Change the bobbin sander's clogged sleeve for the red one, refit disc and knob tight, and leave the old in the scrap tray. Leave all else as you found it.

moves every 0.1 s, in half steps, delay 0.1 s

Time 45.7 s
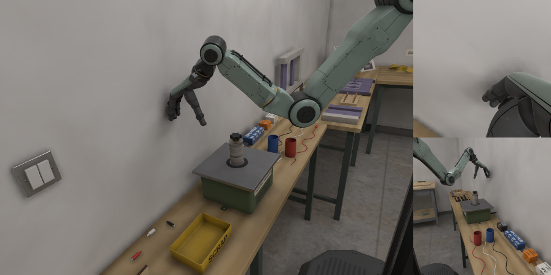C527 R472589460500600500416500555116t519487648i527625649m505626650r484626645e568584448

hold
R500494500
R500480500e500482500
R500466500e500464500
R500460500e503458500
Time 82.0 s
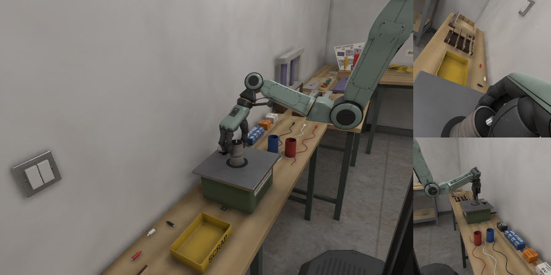C527 R516630475500600500418500443048t519521650i531588651m508588651r487548579e611595460

Rt503529493i498486497m499487496
Rt503529493i498484497m499485496r500500497
R500490500r500500497
R500480500m500485496r500500497
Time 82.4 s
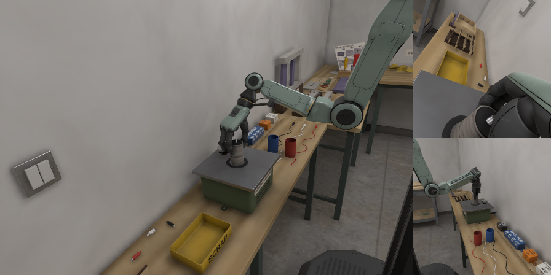C527 R516630475500600500418500442045t519524648i531588650m508588649r487548575e612595460

R500466500r500501497
R500454500t503529493r500501497
R501442499
R501440499r500501497
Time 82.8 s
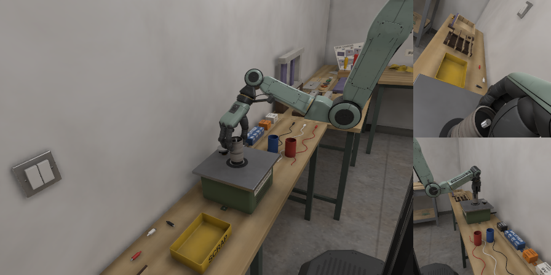C527 R516625475500600500418500443045t520523649i530588650m508587650r487549571e610595460

R500444500
R500446500
R501446499t502529492r500502499
R501448499
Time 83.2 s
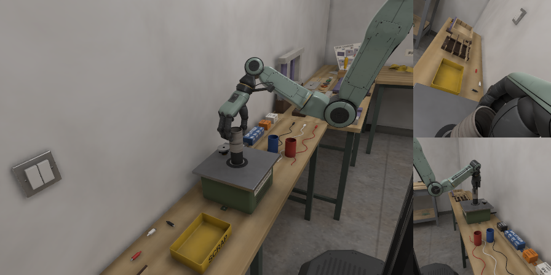C527 R516614475500600500418500443045t520523649i530588650m508587650r487550568e607594462

R500448500
R501450501
R503458500
R501478499
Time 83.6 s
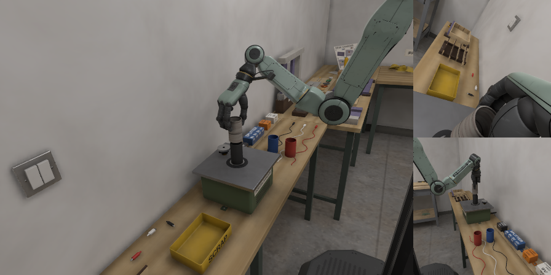C527 R516603475500600500418500443045t520524648i530588650m508587650r487552568e603592464

R500490500
hold
hold
hold
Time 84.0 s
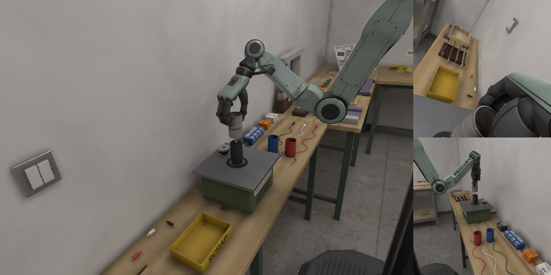C527 R516600475500600500418500443045t520524648i530588650m508587650r487552568e601591465

R490500480
R476500457t501529493
R462506432
R454518417
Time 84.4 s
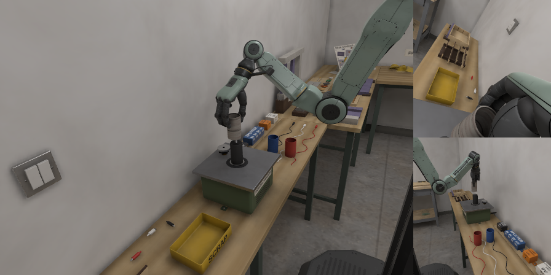C527 R513600471500600500418500443045t520524648i530588650m508587650r487552568e600591464

R453532410
R456544413
R457554417
R458562422498500504500
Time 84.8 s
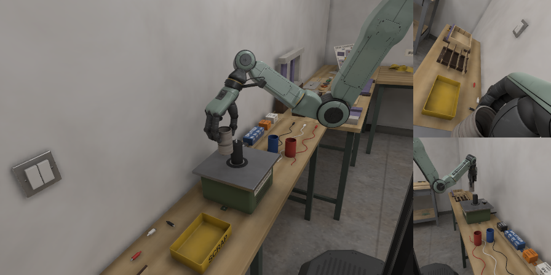C527 R503606452501600500418501442045t519524648i530588650m508587650r487552568e597591457

R458566422
R458566422
R458566422
R458566425
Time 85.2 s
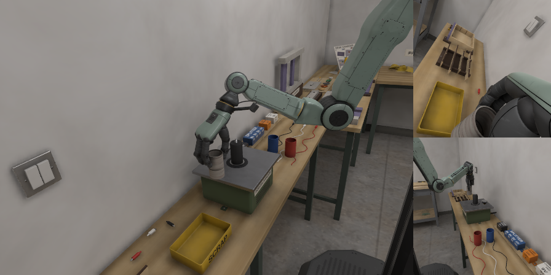C527 R494620435500600500418500442045t519524648i530588650m508587650r487552568e597591451

R459568426
R462568426
R462566426
R465562432
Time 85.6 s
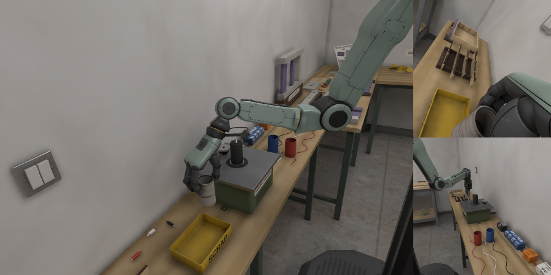C527 R485635419500600500418500442045t519524648i530588650m508587650r487552568e592589446

R471548448
R480532464
R491516484
R499504496500498503500
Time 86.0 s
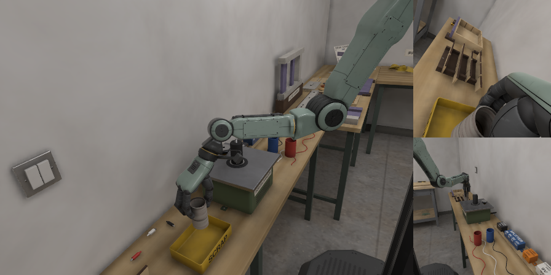C527 R478646407500600500418500442045t519524648i530588650m508587650r487552568e585586441

R501500501
hold
hold
hold
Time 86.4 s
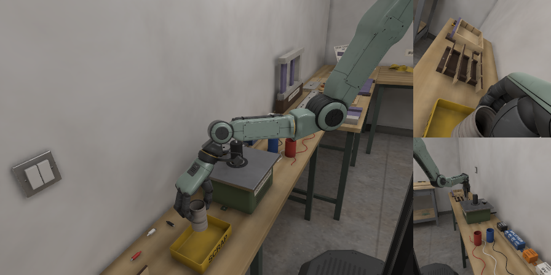C527 R478646406499600500419499442045t519524648i530588650m508587650r487552568e585586441

R500520500
R500542500
R500564500
R500574500
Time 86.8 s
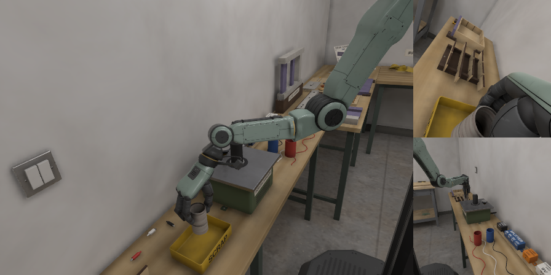C527 R478651406499600500419499442045t519524648i530588650m508587650r487552568e585585441

R501568501
R501550501
R500532500
R500520500
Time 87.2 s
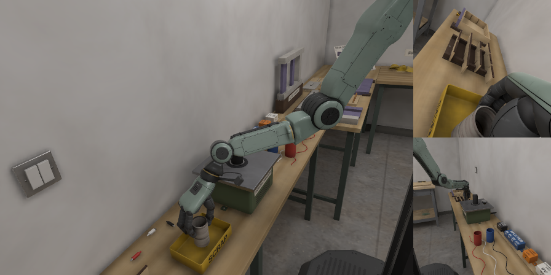C527 R478665406499600500419499442045t519524648i530588650m508587650r487552568e582584441

R500510500
hold
hold
Rt500515498i500492499m500492498
Rt501500500i500499500m500499500
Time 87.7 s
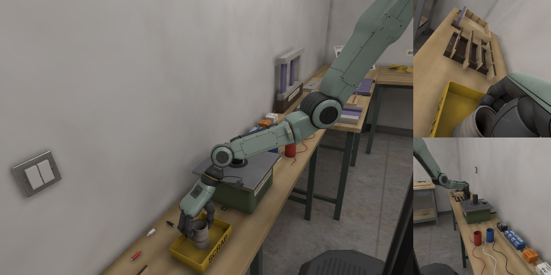C527 R478667406499600500419499442045t519524648i530588650m508587650r487552568e581583440

Rt500499500i500501500m500501500
hold
Rt500501500i500501500m500501500
Rt500500499i500501500m500501500
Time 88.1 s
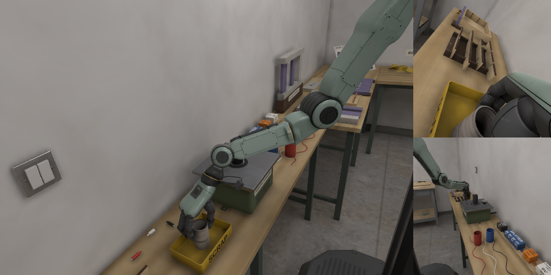C527 R478668406499600500419499442050t519521649i531589650m508589650r487552568e581583440

Rt500496500i500505500m500505500r500500501
Rt500493500i499509500m500509500r500498505
Rt500490500i500511499m500511499r500497508
Rt500494500i500507500m500507500r500497508
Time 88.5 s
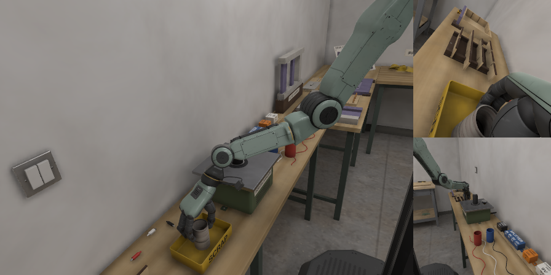C527 R478668406499600500419499442058t519517648i531594650m508594650r487551569e581583440

Rm500503500r500499506
Rr500500504
R500488500i500499500
R500468500
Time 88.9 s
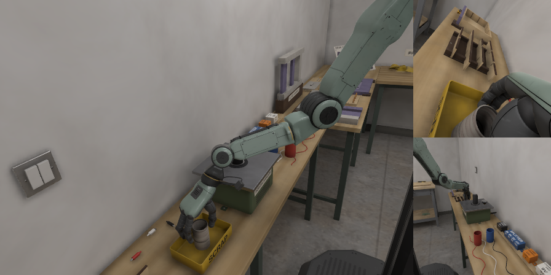C527 R478668406499600500419499442071t519511648i531601650m508601650r487549578e581583440

R501442501
R503418503
R512410516500502500500
R530418535499504499500
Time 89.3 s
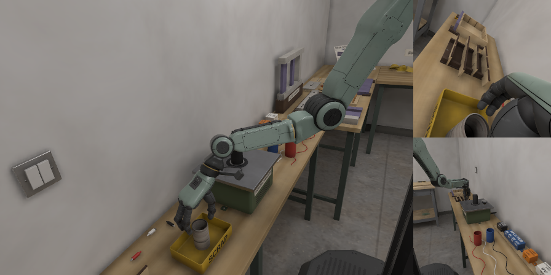C527 R478656406498600500419499442071t519511648i531601650m508601650r487549579e585585441

R542430551500504497500
R551440562500504497500
R555446569499504499500
R556446570501504499500
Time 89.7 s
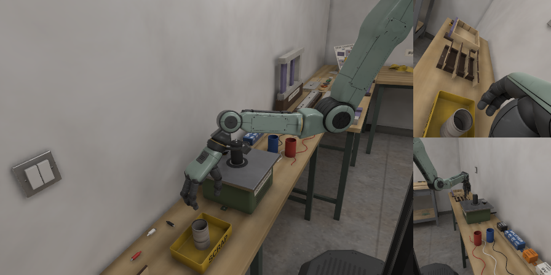C527 R486640416498600500417498444071t519511648i531601650m508601650r487549579e595590445

R556446570501506499500
R556446570500506497500
R556446570500504497500
R558446569500504497500
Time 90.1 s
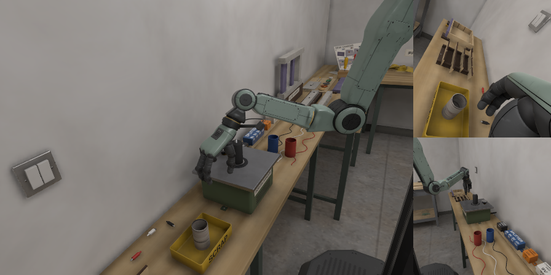C527 R499628432498600500415498448071t519511648i531601650m508601650r487549579e606594449

R558450572500506497500
R559454573500506497500
R560462575502504496500
R562470576502504496500
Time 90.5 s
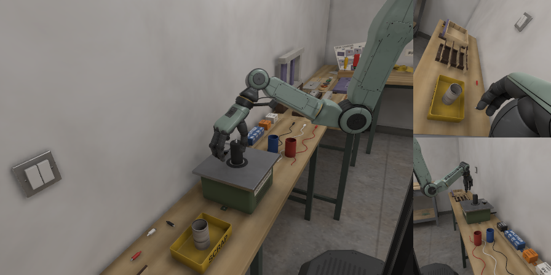C527 R512617447498600499413498451071t519511648i531601650m508601650r487549579e613596452

R563480581501506499500
R566490584501506499500
R567500582500506497500
R567506582500506497500
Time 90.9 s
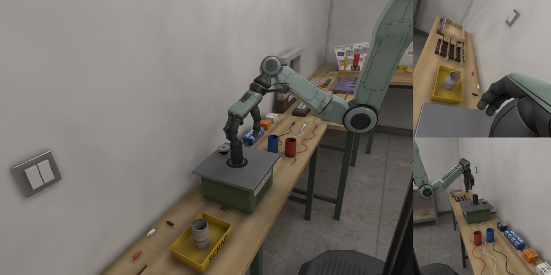C527 R525612464498600500411498455071t519511648i531601650m508601650r487549579e620597454

R566514581500506497500
R565524579501506499500
R563532578501506499500
R563538578502506496500
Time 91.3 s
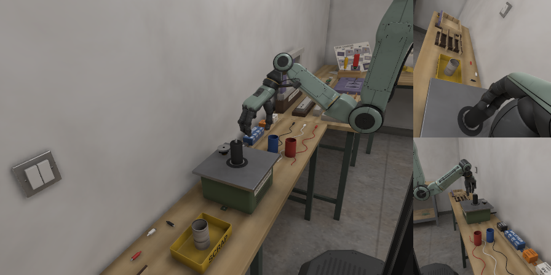C527 R540614482498600499409498459071t519511648i531601650m508601650r487549579e627598453

R562542576502506496500
R559546576501506499500
R559546576501504499500
R560548575501504499500
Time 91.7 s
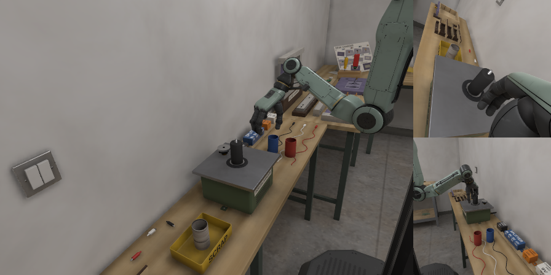C527 R553623498499600499407499463071t519511648i531601650m508601650r487549579e630598452

R559546573501506499500
R560546575501506499500
R559546576503506497500
R559548576503506497500
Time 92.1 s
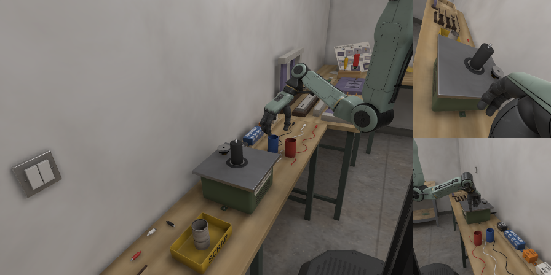C527 R566633514499600499406498467071t519511648i531601650m508601650r487549579e630598455

R560548575501506499500
R560546575501506499500
R559544573501506499500
R556544570501504499500
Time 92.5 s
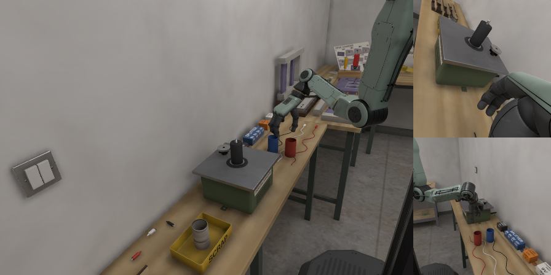C527 R579643530499600499404499471071t519511648i531601650m508601650r487549579e629597462

R551538562501504499500
R536528545503504497500
R523516528
R509506510
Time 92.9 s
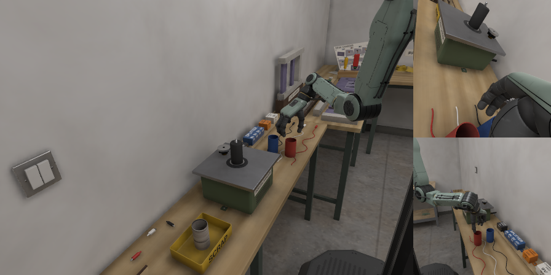C527 R590651543499600499403499474071t519511648i531601650m508601650r487549579e630595471

hold
hold
R493522493
R489544488
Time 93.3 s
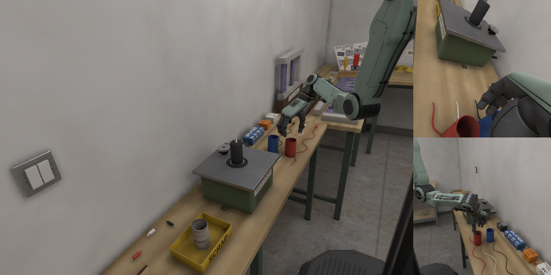C527 R591652545500600500403500474071t519511648i531601650m508601650r487549579e630595472

R493554490
R497554494500500500500
R499548499
R500540500
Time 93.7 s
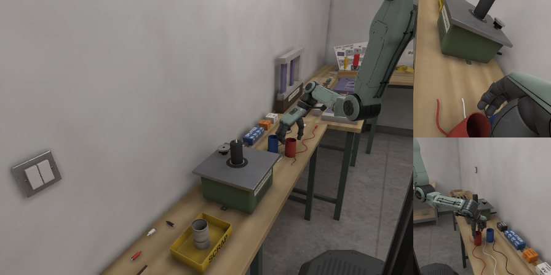C527 R590663543500600500403500474071t519511648i531601650m508601650r487549579e630595471

R500522500
R500506500
hold
hold
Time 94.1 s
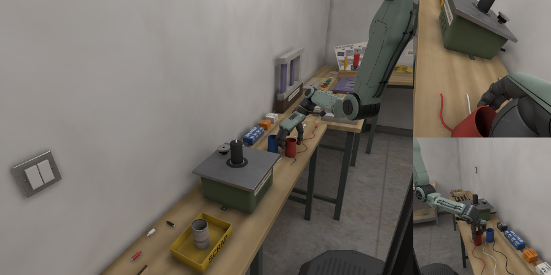C527 R590668543500600500403500474071t519511648i531601650m508601650r487549579e630595472

Rt501504500i500497500m500496500
Rt501508500i500493500m500493500
Rt500510500i500490500m500490500
Rt500511500i500489500m500489500
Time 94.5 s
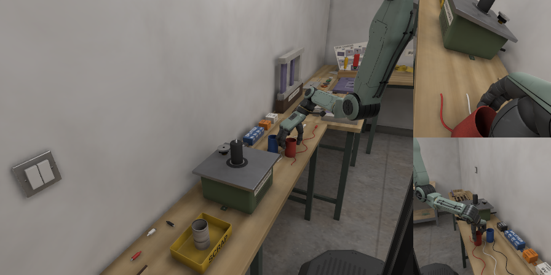C527 R590668543500600500403500474061t520516649i531596650m508596650r487549579e630595472

Rt500510500i500489500m500489500
Rt500501500i500493500m500497500
Rt501509499i500497499m500497498r500500499
Rt502521496i499493498m500492497r500500496
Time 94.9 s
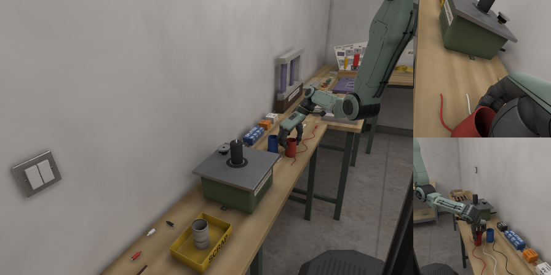C527 R590668543500600500403500474049t519520649i531588650m508588651r487549579e630595472

Rt503530493i498489497m500488496
Rt502528493i498487497r500500496
Rt502529493i499484497m499485496r500500497
Rr500500497
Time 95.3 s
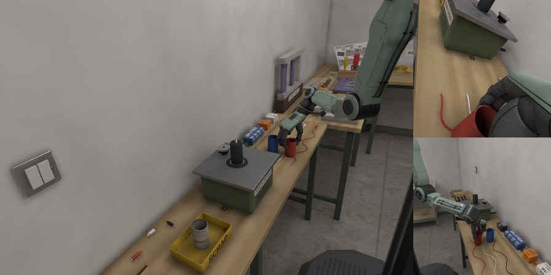C527 R590668543500600500403500474046t520524648i530589650m508588650r487549575e630595472

Rr500501497
Ri498484497r500501497
hold
R500488500r500501497
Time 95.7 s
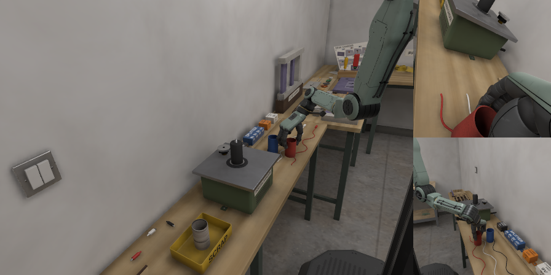C527 R590668543500600500403500474045t520524648i531588650m507587650r487550571e630595472

R500468500
R495446494
R485426487t501529493r499501499
R477416478
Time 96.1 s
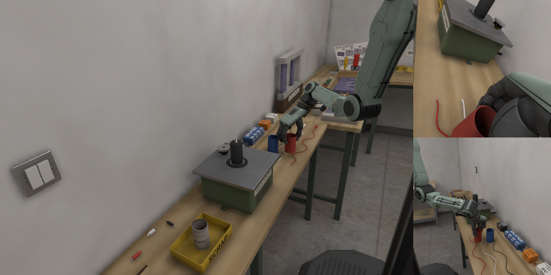C527 R589659542500600500403500475045t520523648i531588650m507587650r487551568e630595471

R469412472
R462414464
R454422458497496500500
R444432451497492500500
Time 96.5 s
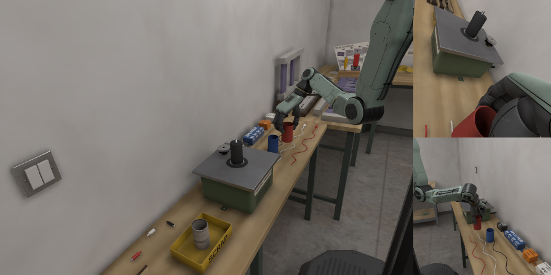C527 R582641535500600501403501474045t519524648i531588650m507587650r486552568e629596466

R439442445499490501500
R436450442499490501500
R433452439499490501500
R433452439499490501500
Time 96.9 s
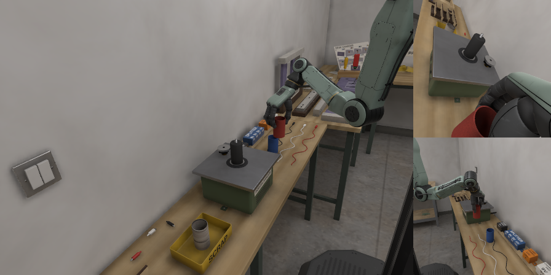C527 R568628523501600501405501467045t519524648i531588650m507587650r486552568e627597463

R433454439499490501500
R433454439499490501500
R433452439499490501500
R435452441499490501500
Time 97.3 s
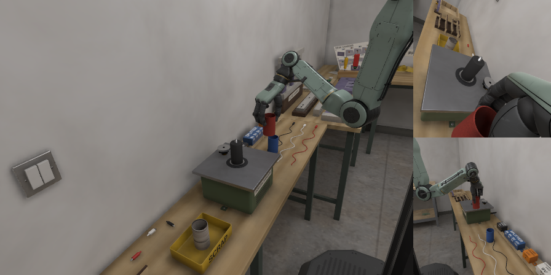C527 R554618510501600501408501460045t519524648i531588650m507587650r486552568e624597462

R433452442499490501500
R432454440497490503500
R432454440497490503500
R432458438499490501500
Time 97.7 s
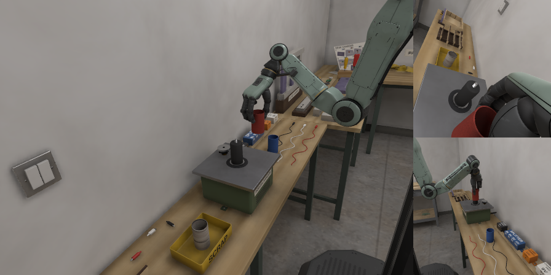C527 R539607497500600500411501453045t519524648i531588650m507587650r486552568e617595465

R429466437499488501500
R428476436499488501500
R431486436499490501500
R443496447499492501500
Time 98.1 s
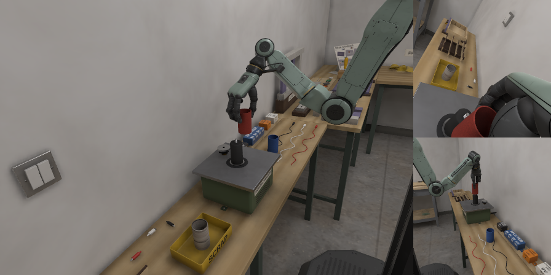C527 R524601483501600500416501446045t519524648i531588650m507587650r486552568e607593466

R458500463499494501500
R474502478499496501500
R489502491
hold
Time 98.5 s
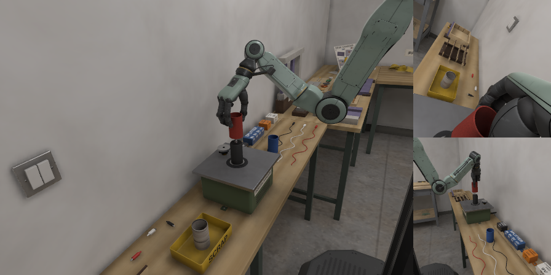C527 R516601475501600500418501443045t519524648i531588650m507587650r486552568e601591465

hold
hold
R500516500
R500532500
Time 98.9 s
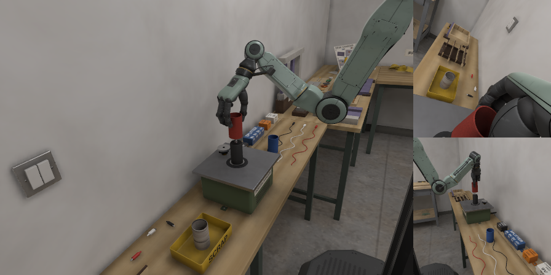C527 R516601475500600500418500443045t519524648i531588650m507587650r486552568e601591465

R501536501
R501530501499500499500
R500524500
R500524500
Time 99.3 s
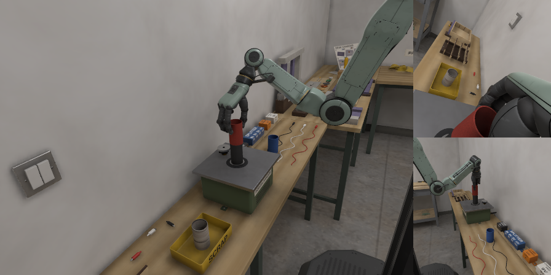C527 R516608475501600499418500443045t519524648i531588650m507587650r486552568e604592464

R500534500
R500546500
R500556500
R500558500
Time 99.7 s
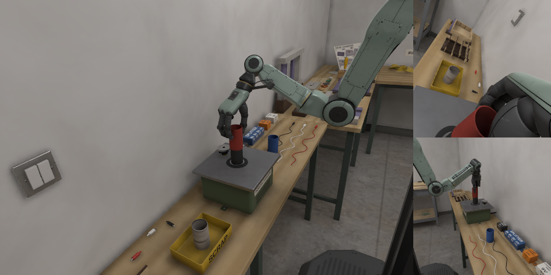C527 R516615475501600499418500443045t519524648i531588650m507587650r486552568e606593462

R500558500
R501560499
R500558500
R500554500
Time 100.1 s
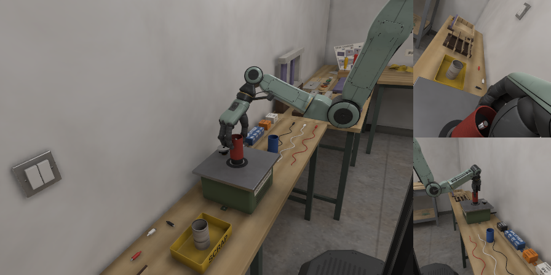C527 R516625475501600499418500443045t519523648i531587650m507587650r486552568e609594461

R500546500
R500536500
R501526499
hold
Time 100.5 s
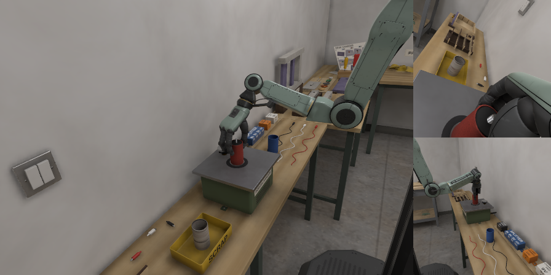C527 R516631476500600499418500443044t519524648i531587650m507586649r486552568e611595460

R501522499
hold
R501518499t502522496i499489498m501490498
R501510499t501507499i499496499m500497499
R501504499t500499500i499500500m500501500
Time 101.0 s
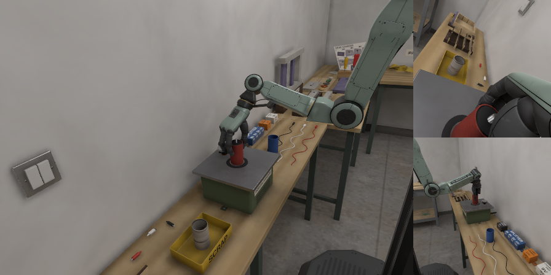C527 R516631476500600499418500443045t518523648i531587650m507586649r486552568e611595460

R501502499i500501500
Rm500501500
Rt501500500i500501500
Rt500498500i500502500m500503500
